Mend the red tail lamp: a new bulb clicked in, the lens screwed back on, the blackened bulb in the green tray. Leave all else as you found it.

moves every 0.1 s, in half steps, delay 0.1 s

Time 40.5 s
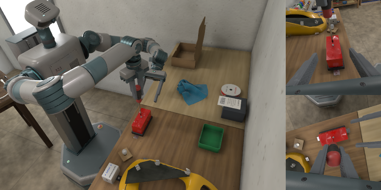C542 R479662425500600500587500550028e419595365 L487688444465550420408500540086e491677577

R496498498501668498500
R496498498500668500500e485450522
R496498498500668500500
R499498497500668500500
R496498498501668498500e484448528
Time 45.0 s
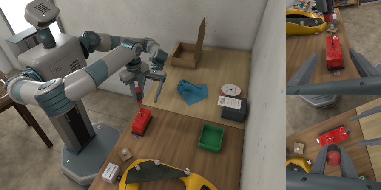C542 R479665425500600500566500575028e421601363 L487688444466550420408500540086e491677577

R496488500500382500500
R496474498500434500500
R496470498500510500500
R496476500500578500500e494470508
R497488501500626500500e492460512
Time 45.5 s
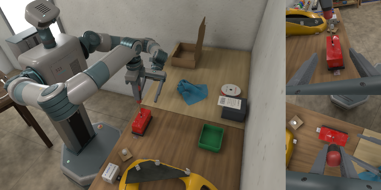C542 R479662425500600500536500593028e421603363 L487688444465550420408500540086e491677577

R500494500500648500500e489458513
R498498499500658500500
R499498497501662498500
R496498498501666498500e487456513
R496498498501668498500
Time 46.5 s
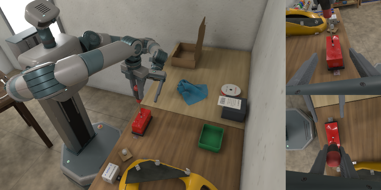C542 R479662425500600500558500419028e415584369 L487688444465550420408499540086e491677577

R496498496500668500500
R496498498501668498500e483444539
R496498498501668498500
R496498500501668498500
R496498500500668500500e485442557
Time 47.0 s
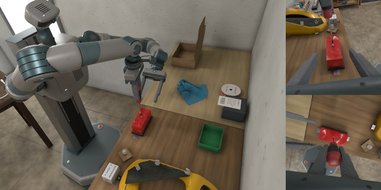C542 R479662425500600500452500412028e412573376 L487688444465550420408500540086e491677577

R496498500500668500500
R496498498500668500500
R496498498500668500500
R496498498500666500500
R496498500500632500500
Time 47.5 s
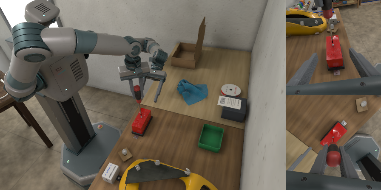C542 R479663425500600500400500505028e408562389 L487688444465550420408500540086e491677577

R498498499500584500500
hold
hold
R496498498
hold
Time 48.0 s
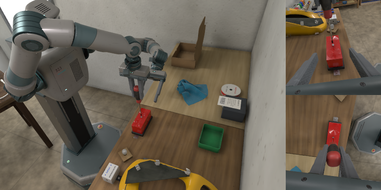C542 R479663425500600500409500540028e407559394 L487688444465550420408499540086e491677577

hold
R496506500
R496520500
R496524500498468499500
R496518500498420499500
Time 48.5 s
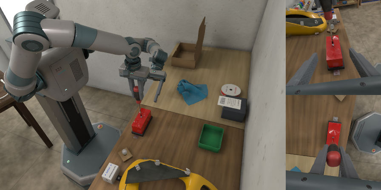C542 R479665425500600500408500538028e408559394 L487688444465550420408500540086e491677577

R498508499498378499500e518542444
R496504498500354500500e518554431
R497504496502344501500
R499504497501340503500
R499504497501338503500
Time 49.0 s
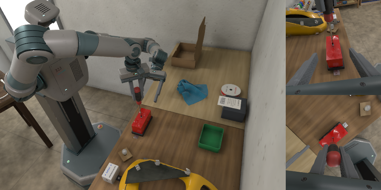C542 R479665425500600499413500451028e411568383 L487688444466550420408500540086e491677577

R499504497502338501500e523568440
R499504497502338501500
R499504497502340501500
R498504499502340501500
R498504499502338501500e520564459
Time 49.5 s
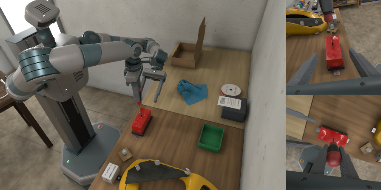C542 R479665425500600499501499400028e414579373 L487688444466550420408500540086e491677577

R498504499502338501500
R498504499502338501500
R497504501502338501500
R497504501502338501500e519558476
R496504500501338503500
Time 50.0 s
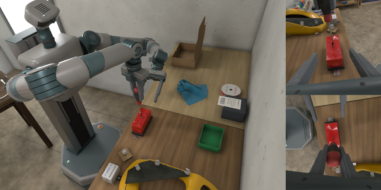C542 R479665425501600499588499453028e418590367 L487688444466550420408500540086e491677577

R496504500499338502500
R496504500499340502500
R496504500499340502500e516552486
R496504500501338503500
R494502499501340503500e513544491
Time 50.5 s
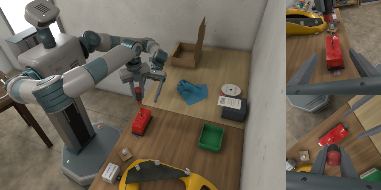C542 R479665425501600499584500555028e420599364 L487688444466550420408500540086e491677577

R494492499501372503500
R494474499500418500500
R495454497
R496434494
R496432467500502500500
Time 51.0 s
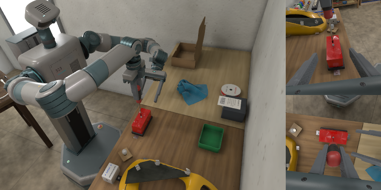C542 R479660425501600500541500591028e420600363 L487688444465550420408499540086e491677577

R500438428500514500500
R500450391500524500500
R500460369500530500500e448492448
R498466359500534500500e446494447
R498470359500534500500e448496452
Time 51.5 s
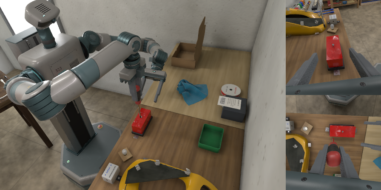C542 R480651406500600500553500585028e412597356 L487688444465550420408500540086e491677577

R499472366500534500500e453498459
R498474377498532499500
R499480408498524499500
R497488443
hold
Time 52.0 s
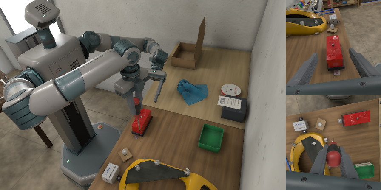C542 R480647385500600500568500573028e404597349 L487688444465550420408500540086e491677578

hold
hold
hold
L487516476506500496497
L476536450514500494493
L464560420523500489500
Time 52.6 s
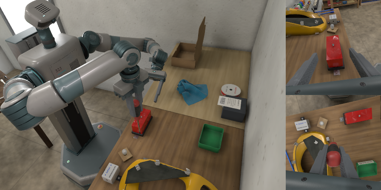C542 R480646384500600499569500572028e404597349 L487689443466551421408499540079e492678575

L457572403529500487500
L456576400527500486500
L458574408521500488500
L465566422
L469554440
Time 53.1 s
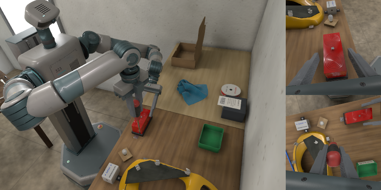C542 R480646384500600500569500573028e404596349 L480703425470565431408500540079e498683552

L479536461
hold
hold
hold
hold
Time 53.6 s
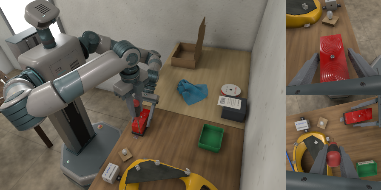C542 R480646384500600500569500573028e404596349 L477709419470567432408500540079e498687547

L497498501500500500475
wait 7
L498498499
hold
hold
L498480499
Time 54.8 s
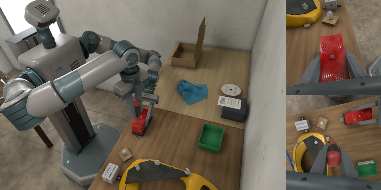C542 R480646384500600500569500573028e404597349 L477709419470567432408500540056e498687547

L498462499
L496430498
L501410498
L525406490
L554420477
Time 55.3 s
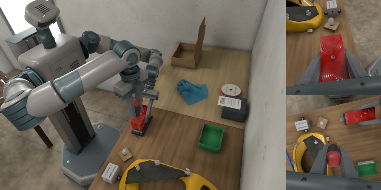C542 R480646384500600500569500573028e404596349 L477698419470567432408500540056e501681545

L586450462
L605478454
L613508451
L605530454
L579556466
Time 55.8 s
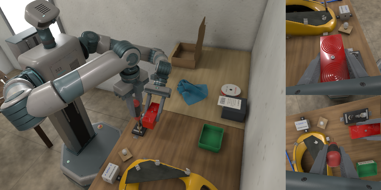C542 R480646384500600500569500573028e404596349 L496694410470567432408499540056e504677536

L551578478
L525590490
L511590496
L503572499
L499554502
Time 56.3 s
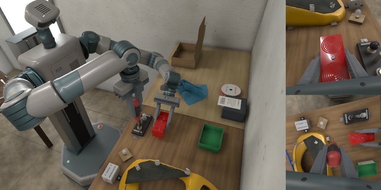C542 R480646384500600500569500573028e404596349 L503709408470567432408500540056e501683533

L497530501
L497514501501500498524
hold
hold
hold
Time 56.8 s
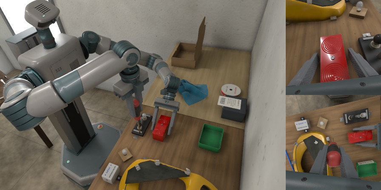C542 R480646384500600500569500573028e404596349 L503713408470567432408500540080e500685534

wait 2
L501474507
L504448515
L505414527
L496396536500500500487
L465408548
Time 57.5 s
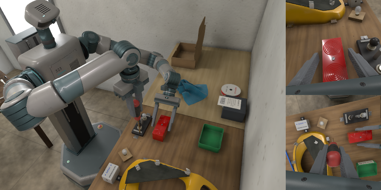C542 R480646384500600500569500573028e404596349 L504704411471567432408500540067e502680536

L431432558500500500487
L399462564
L385484561499500502492
L383512543
L391536518
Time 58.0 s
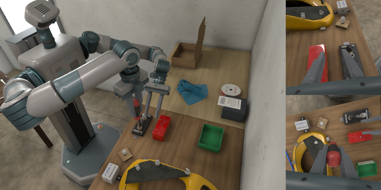C542 R480646384500600500569500573028e404596349 L487695422471567431408501539046e501678548

L413556486
L438562463
L460560454e490536457
L473548455
L484530470
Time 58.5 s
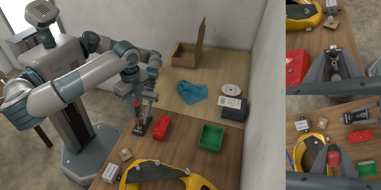C542 R480646384500600500569500573028e404597349 L475707416470567432408500540046e499686544

L490514484
hold
L496500498
hold
L497498501500500500460
L497498501500500500460
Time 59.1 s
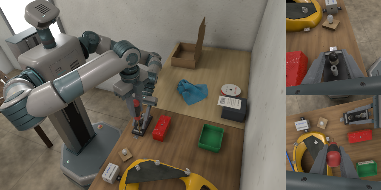C542 R480646384500600500569500573028e404597349 L474709414470567432408500540046e498687542

L497498501500500500460
L497498501500500500477
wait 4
L497488501
L497480501
L497468501
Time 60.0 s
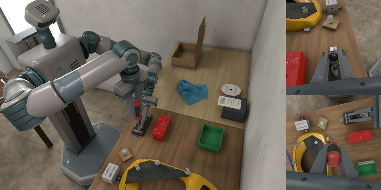C542 R480647384500600500569500573028e404597349 L474709414470567432408499540022e498687542

L497454501
L498442504
L504428500500498500500
L531418491500488500500
L563422482500474500500
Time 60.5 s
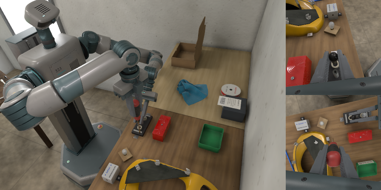C542 R480646384500600500569500573028e404597349 L475697414471567431408500538022e501681540

L603446473500460500500
L630472466500448500500
L647492463500440500500
L655500463501436498500
L657504462501436498500
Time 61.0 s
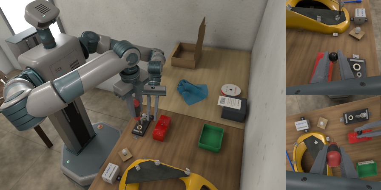C542 R480646384500600500569500573028e404597349 L499691408494567426400499507022e503677537

L658504464501436498500
L658506464501436498500
L659506467501434498500
L656506468501434498500
L656506468501434498500
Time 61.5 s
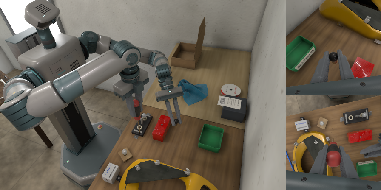C542 R480646384500600500569500573028e404596349 L530692401524568431406499466022e504676527

L655506470501434498500
L655506471501436498500
L650504471501436498500
L639504475501440498500
L600502482502456496500
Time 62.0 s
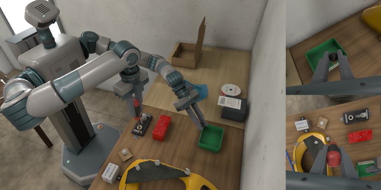C542 R480646384500600500569500573028e404596349 L560694395550569447428499431022e503673509

hold
hold
hold
hold
hold
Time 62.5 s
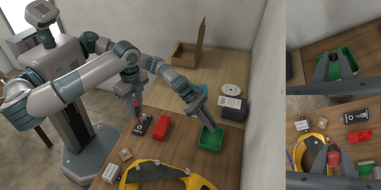C542 R480646384500600500569500573028e404596349 L567694394556568453436500423022e502671503

L498524499
L496548498
L495576497
L496586500
L496580500
L497562501499500502522
